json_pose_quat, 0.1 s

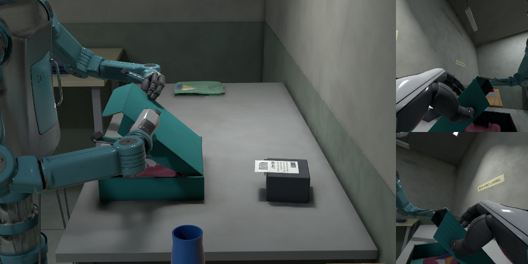R 401 -141 195, -23 85 -48, 56 52 64, 43, tips 15 18 124, 21 75 125, 4 76 126. L 400 116 194, -23 -85 -47, -56 51 -65, 43, tips 15 -18 124, 21 -76 125, 4 -76 125. Base. Camera 533 -1470 681, 1 94 -35, 100 -2 -1
{"right": {"position": [0.401, -0.141, 0.195], "rotation": [0.247, -0.205, -0.836, -0.445], "gripper": 0.043, "thumb": [0.015, 0.018, 0.124], "index": [0.021, 0.075, 0.125], "middle": [0.004, 0.076, 0.126]}, "left": {"position": [0.400, 0.116, 0.194], "rotation": [0.247, 0.205, -0.834, 0.450], "gripper": 0.043, "thumb": [0.015, -0.018, 0.124], "index": [0.021, -0.076, 0.125], "middle": [0.004, -0.076, 0.125]}, "base": [0.000, 0.000, 0.000]}

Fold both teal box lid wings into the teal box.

{"right": {"position": [0.399, -0.140, 0.191], "rotation": [0.240, -0.202, -0.838, -0.446], "gripper": 0.041, "thumb": [0.014, 0.019, 0.124], "middle": [0.004, 0.075, 0.126]}, "left": {"position": [0.398, 0.116, 0.190], "rotation": [0.242, 0.202, -0.835, 0.451], "gripper": 0.042, "thumb": [0.014, -0.020, 0.124], "index": [0.021, -0.075, 0.125], "middle": [0.004, -0.075, 0.125]}}
